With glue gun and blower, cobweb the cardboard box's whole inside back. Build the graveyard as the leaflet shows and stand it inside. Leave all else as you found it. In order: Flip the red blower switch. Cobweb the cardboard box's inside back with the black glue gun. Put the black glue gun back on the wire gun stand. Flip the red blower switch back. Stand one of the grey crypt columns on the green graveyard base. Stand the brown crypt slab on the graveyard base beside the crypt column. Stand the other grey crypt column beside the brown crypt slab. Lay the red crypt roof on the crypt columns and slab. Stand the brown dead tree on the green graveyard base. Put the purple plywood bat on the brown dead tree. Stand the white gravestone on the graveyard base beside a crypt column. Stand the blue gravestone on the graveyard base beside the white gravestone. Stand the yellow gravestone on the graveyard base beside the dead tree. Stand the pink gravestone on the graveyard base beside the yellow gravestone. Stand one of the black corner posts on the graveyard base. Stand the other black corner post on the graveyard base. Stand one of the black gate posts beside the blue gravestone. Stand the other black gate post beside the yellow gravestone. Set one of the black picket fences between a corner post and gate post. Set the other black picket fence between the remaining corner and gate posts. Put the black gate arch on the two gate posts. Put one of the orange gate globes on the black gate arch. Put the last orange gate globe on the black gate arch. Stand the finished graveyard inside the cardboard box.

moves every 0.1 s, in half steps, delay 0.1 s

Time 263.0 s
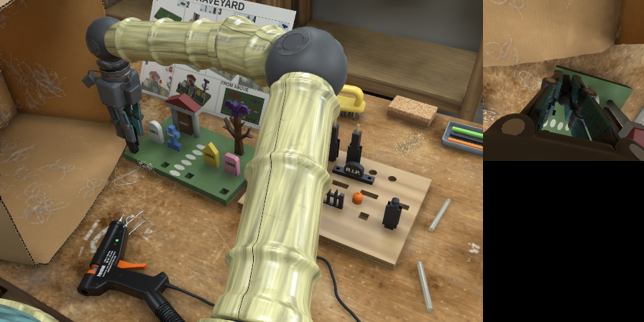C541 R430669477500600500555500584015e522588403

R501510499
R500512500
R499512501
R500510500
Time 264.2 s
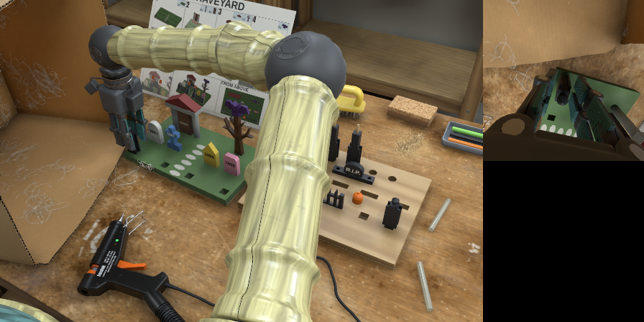C541 R430674477500600500555500584030e522590403

hold
hold
R500498500
R500488500e500500500
R499476499e503494497
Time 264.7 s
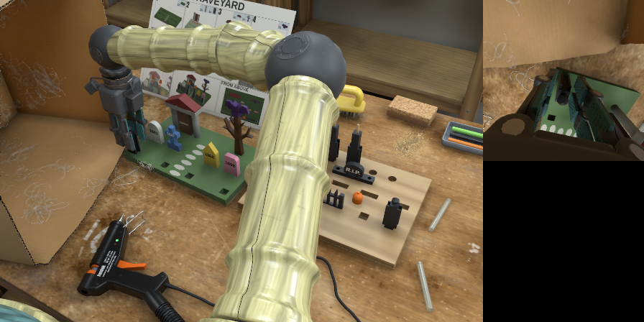C541 R430673477500600500555500584030e522590403

R499456499e500480494
R501440499e501474493
R511432494e511470488
R524438490e522466483
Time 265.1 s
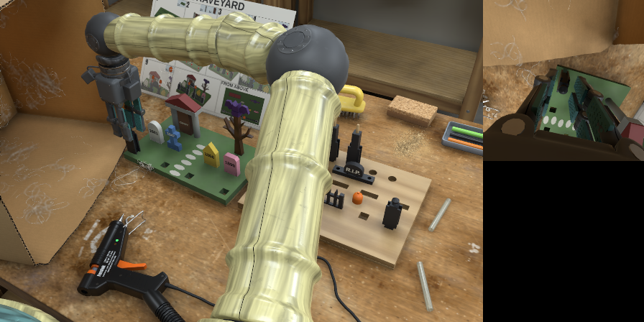C541 R430665477500600500555500584030e522587402

R548452479e545468476
R567470470e566478472
R585486463e583484466
R597496457499498499500e593494461
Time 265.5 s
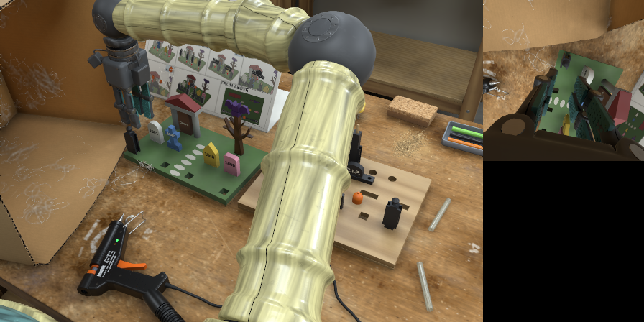C541 R441654472500600500555500584030e537579395

R599500454e595496455
R599500454e592494450
R598500455500498500500e589496447
R598500455e586498444
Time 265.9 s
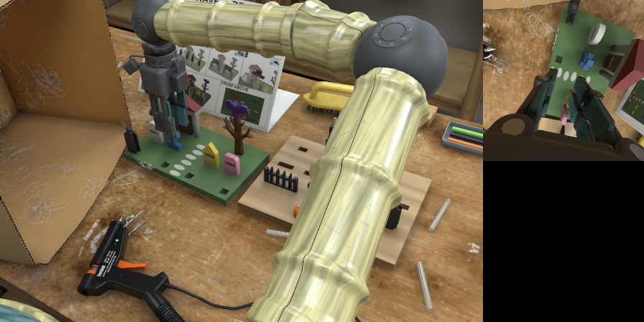C541 R460654463500600500554500584030e552578387

R599500454e585504443
R599500454499498499503e582508440
R598498455499498499503e579512437
R598498455
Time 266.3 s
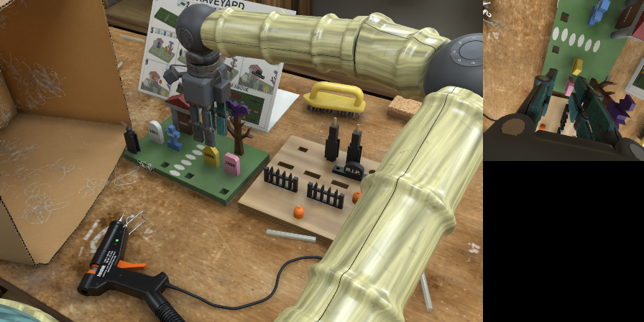C541 R482654454500600501553499585031e572579374

R598500455
R599500454499498499500e572516428
R598498455e569520425
R601500455e565522424
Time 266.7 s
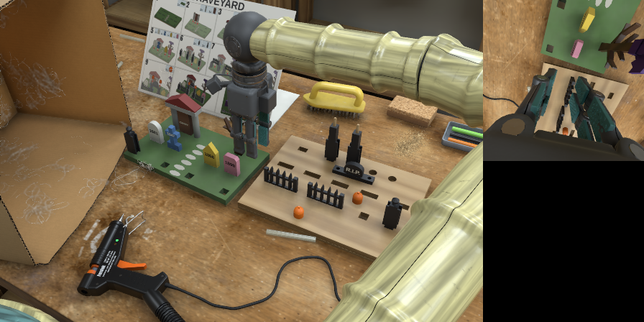C541 R506654443500600501552499586033e592583355

R598500455499498499500e561524422
R598500455e558524420
R598500455e555526417
R598498455e551532418
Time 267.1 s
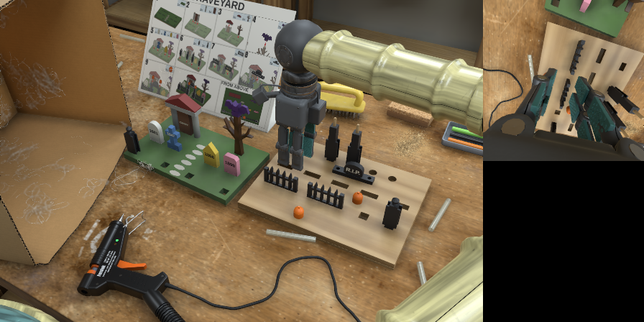C541 R525654434500600501551499586033e602587342

R598500455499498499500
R594500457
R585500460
R578498464
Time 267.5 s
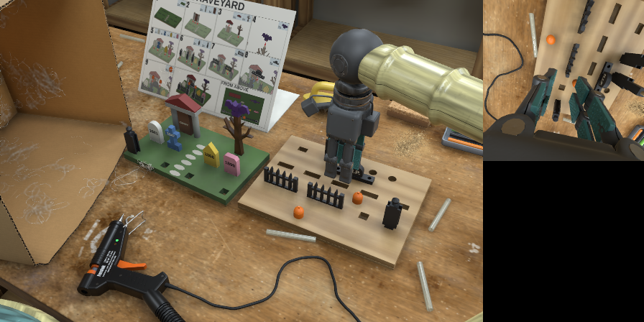C541 R549654424500600501550500586033e614595320

R569498469e523530444
R559498473e517530456
R548502479
R538506484
